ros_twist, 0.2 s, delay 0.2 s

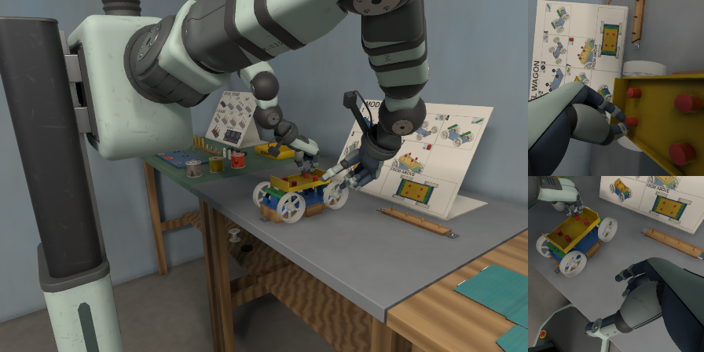R 360 -233 156, -50 59 -63, 86 26 -44, 48, tips 12 -2 105, 13 81 105, 5 37 63, -9 34 56. L 489 15 102, 22 31 -93, -86 50 -4, 0, tips 9 -32 104, 14 -46 105, 5 -37 59, -9 -34 52. Base. Camera -120 -728 374, 51 81 -28, 84 -54 -4

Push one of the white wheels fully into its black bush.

right_twist: {linear: {x: 0.000, y: 0.000, z: 0.000}, angular: {x: 0.00, y: 0.00, z: 0.00}}
right_gripper: {position: 0.048}
right_thumb: {thumb_x: 0.000, thumb_y: 0.000, thumb_z: 0.000}
right_index: {index_x: 0.000, index_y: 0.000, index_z: 0.000}
right_middle: {middle_x: 0.000, middle_y: 0.000, middle_z: 0.000}
right_ring: {ring_x: 0.000, ring_y: 0.000, ring_z: 0.000}
left_twist: {linear: {x: -0.001, y: 0.000, z: 0.017}, angular: {x: 0.00, y: 0.00, z: 0.00}}
left_gripper: {position: 0.000}
left_thumb: {thumb_x: -0.001, thumb_y: 0.022, thumb_z: 0.005}
left_index: {index_x: -0.002, index_y: -0.019, index_z: 0.006}
left_middle: {middle_x: 0.000, middle_y: 0.000, middle_z: 0.000}
left_ring: {ring_x: 0.000, ring_y: 0.000, ring_z: 0.000}
cmd_vel: {linear: {x: 0.000, y: 0.000}, angular: {z: 0.00}}
